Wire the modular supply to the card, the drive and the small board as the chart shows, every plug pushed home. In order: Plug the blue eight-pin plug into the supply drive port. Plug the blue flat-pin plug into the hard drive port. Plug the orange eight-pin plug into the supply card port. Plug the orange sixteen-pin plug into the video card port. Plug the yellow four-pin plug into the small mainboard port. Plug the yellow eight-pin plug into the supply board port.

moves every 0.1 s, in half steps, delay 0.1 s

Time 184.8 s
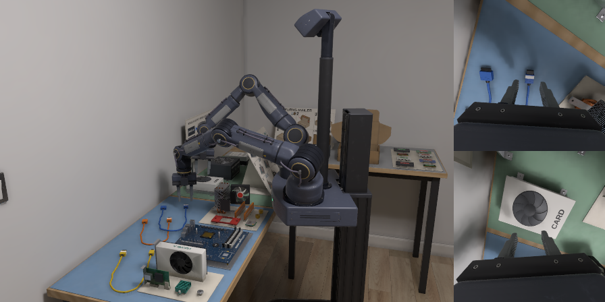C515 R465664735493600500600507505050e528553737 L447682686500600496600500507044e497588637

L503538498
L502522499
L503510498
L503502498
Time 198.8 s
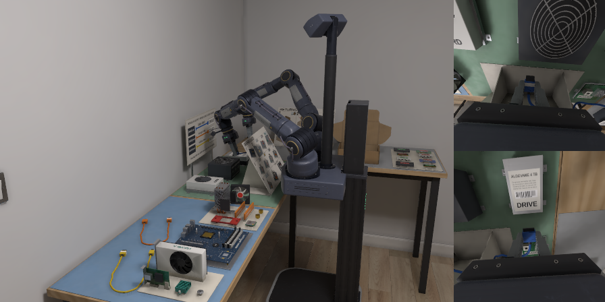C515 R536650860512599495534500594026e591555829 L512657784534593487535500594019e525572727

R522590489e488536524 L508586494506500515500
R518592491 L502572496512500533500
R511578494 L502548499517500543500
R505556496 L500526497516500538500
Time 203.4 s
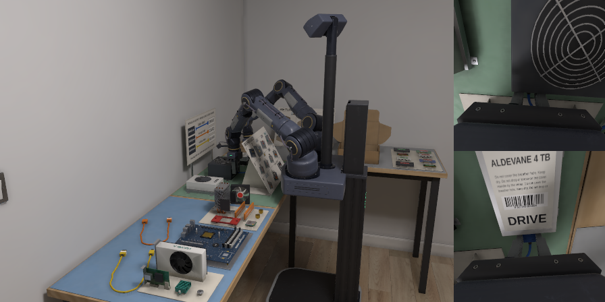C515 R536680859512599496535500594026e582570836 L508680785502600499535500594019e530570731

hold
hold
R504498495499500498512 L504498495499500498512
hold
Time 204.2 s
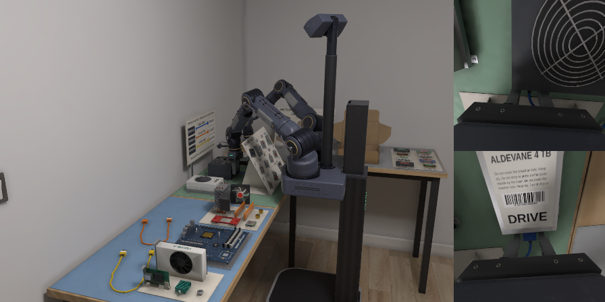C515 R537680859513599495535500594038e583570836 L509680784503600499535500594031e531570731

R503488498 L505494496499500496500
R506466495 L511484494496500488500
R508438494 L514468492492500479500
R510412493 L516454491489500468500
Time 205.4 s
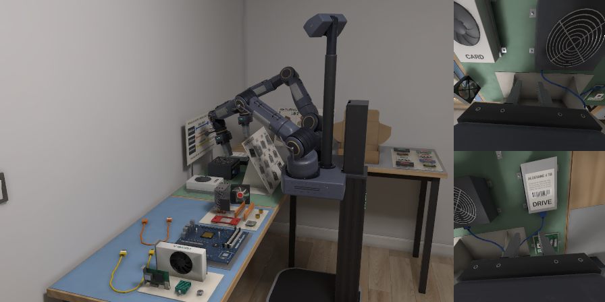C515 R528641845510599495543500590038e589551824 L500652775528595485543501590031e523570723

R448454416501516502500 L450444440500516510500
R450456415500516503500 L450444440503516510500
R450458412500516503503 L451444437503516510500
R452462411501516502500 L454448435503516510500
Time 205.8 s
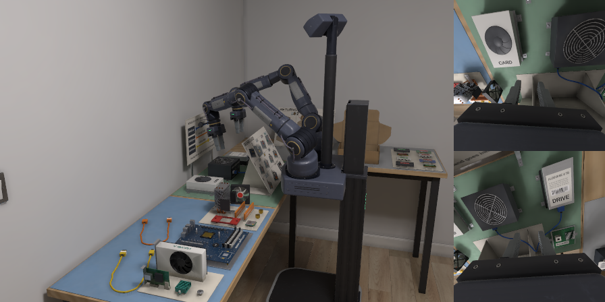C515 R516631828508600495554500584038e585547817 L488639763520597483553504585034e523561714

R452464411501516502500e468502477 L457452435504516512503
R453464410501516502500 L458454434504518512500
R455466409501516502500 L458454434504518509500
R455468406501516502500 L457456432504516509500
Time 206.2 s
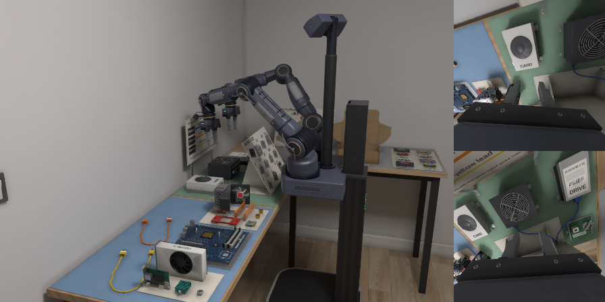C515 R505623808507600495564499577041e579546811 L478629749509598485564506577037e524553703

R457472408501516502500 L457460432504516509503
R457474408501516502500 L460462433504518509500
R457474405502516503503 L460464430504518509500
R457478405502516503500 L462468429503518508500
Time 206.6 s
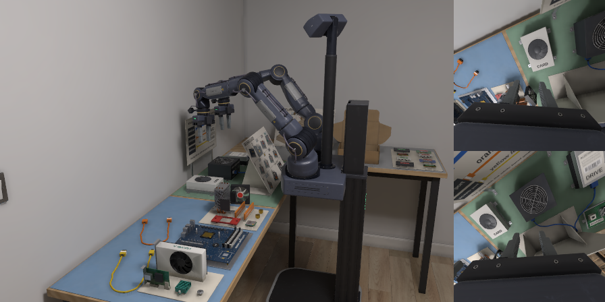C515 R495617788506600496573499568041e570546802 L469621734501599488572508568040e525547692

R457482402501518502500 L462472429503518508504
R459486404500518503500 L460476430503518508500
R460490403502516503500 L460482430503518508500
R461496407502516503500 L464488432504518509500
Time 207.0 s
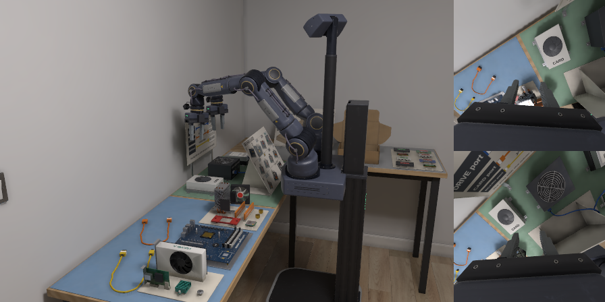C515 R486614767503600496581499558044e561549791 L460615719494599491581510558044e527544681

R467500418501514502500 L470490440503516508500
R478500439501510502500 L478492457504510505500
R488498467501506502500 L488494477501506502503
R496498488498504501500
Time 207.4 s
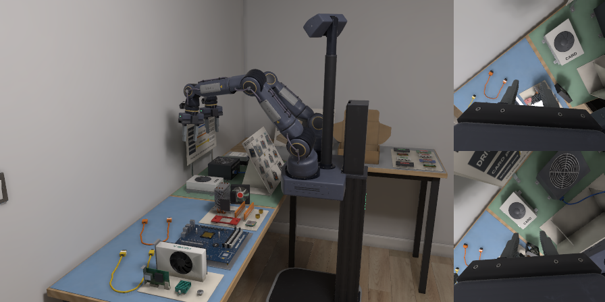C515 R479614751502600498586499551044e553554778 L453614707489599494586512550044e528543673

hold
hold
hold
hold
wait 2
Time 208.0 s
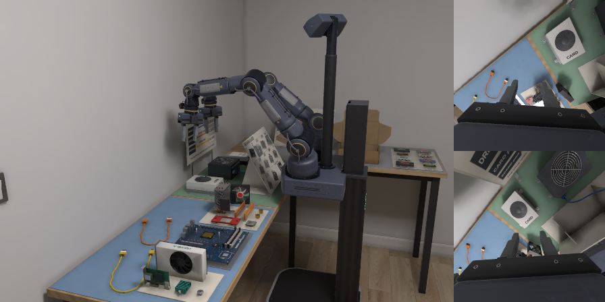C515 R478614751502600497587500550044e552554777 L453613706489599494586512550047e528543673

hold
R505500504 L504498505
Re496506508
R504498505
R502498503
hold
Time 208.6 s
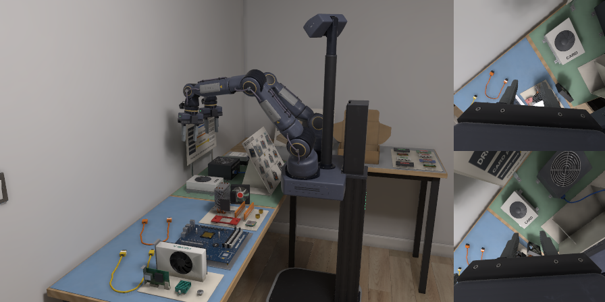C515 R478614751502600497587500549044e552555778 L453613707489599494586512550047e528544673

L503498500501500502500
B500504500
B501511500
B502521500
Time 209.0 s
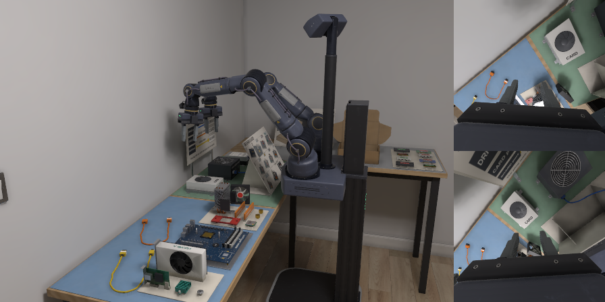C515 R478614751502600497587500550044e552555778 L453613707489599494586513550047e528543672

B503531500
B504541500
B504547501
B504553501
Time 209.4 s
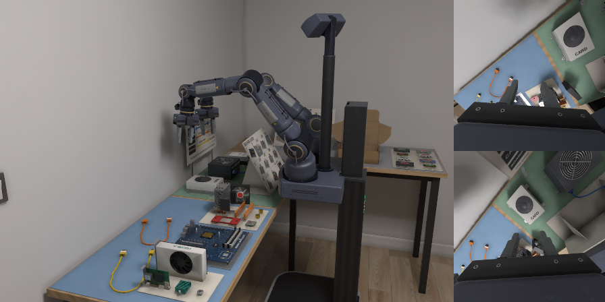C515 R473614740502600497587500550044e546555766 L447613695489599494586513550047e522543661

B505560501
B506563501
B506566501
B506569501
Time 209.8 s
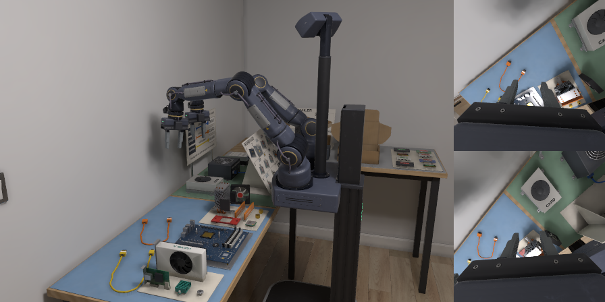C515 R462614716502600497587500550044e535555743 L436613672489599494586513550047e511543638

B506568501
B506567501
B505563501
B505559500
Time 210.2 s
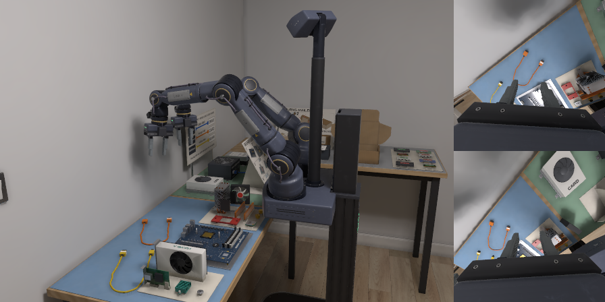C515 R449614688502600497587500550044e522555716 L423613644489599494586513550047e499543610

B505553500
B504549501
B503540501
L504498502 B503532500
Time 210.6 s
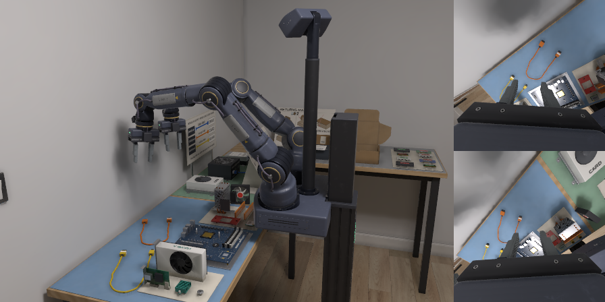C515 R438614666502600497587500550044e512555694 L413614622489599494586512550047e489543588

B502523500
B501513500
hold
hold
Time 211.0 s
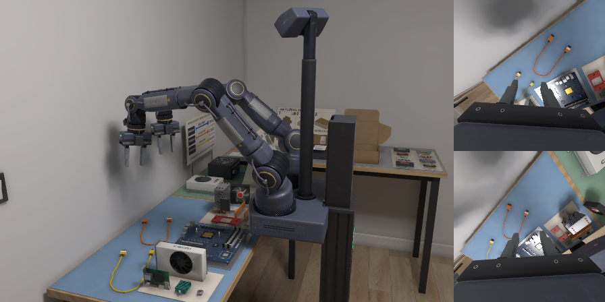C515 R434614656502600497586500550044e508554684 L409614612489599494586512550047e484543579

hold
hold
hold
hold
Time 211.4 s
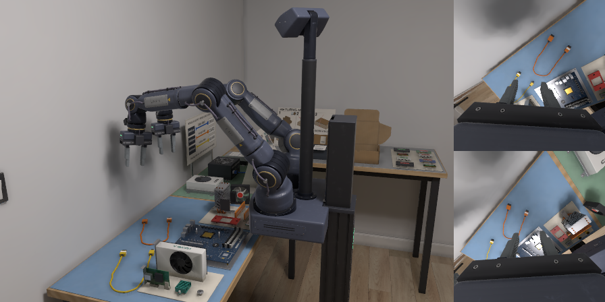C515 R434614657502600497586500550044e507555684 L409613613489599494586513550047e484543579

hold
R502510496500508500500 L498510507500508500500
R501528492500516500500 L490526513500518500500
R500556487500522500500 L483556517500524500500
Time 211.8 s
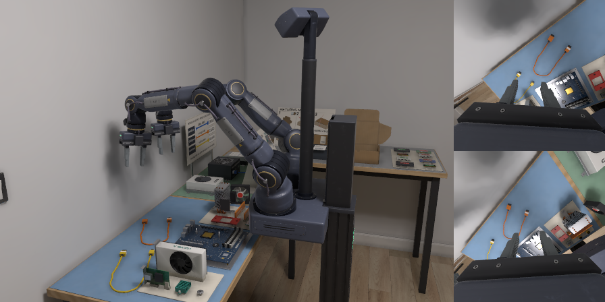C515 R434615656502600497588500548044e507555684 L409614613489599495587513548047e484544579

R499580486500526500500 L481580519500524500500
R499594486500526500500 L483594517500524500500
R499596488498524501500 L485596516500524500500
R500600487500522503500 L487600517498524501500
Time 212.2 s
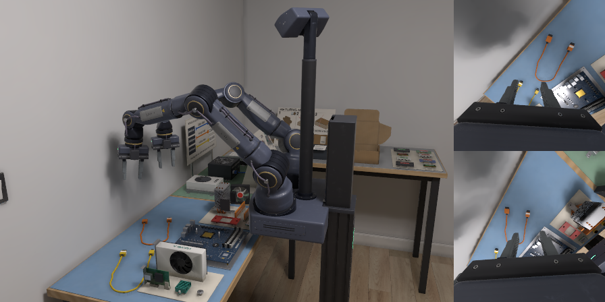C515 R433631653502600497595499531044e505558683 L404630617488599497594512532047e477550581

R502602489501520502500 L487602517498522501500
R502600489500518500500 L488598514500520500500
R500600490500518500500e470548493 L490600513501518502500
R500598493500514500500 L493598510501514502500
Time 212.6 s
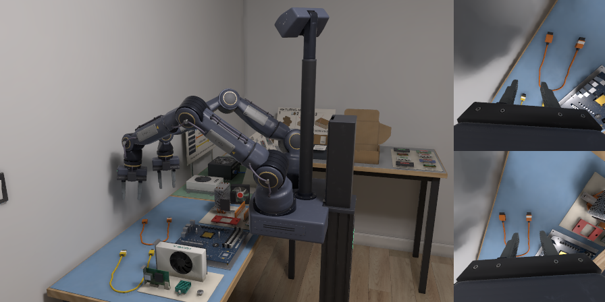C515 R433654650501600497599500516044e500565680 L401653620488599498598512515047e468560584

R502594496498510501500 L496594508500510500500
R502572499 L497572502
R503548500 L501546502
R503522500 L503520500
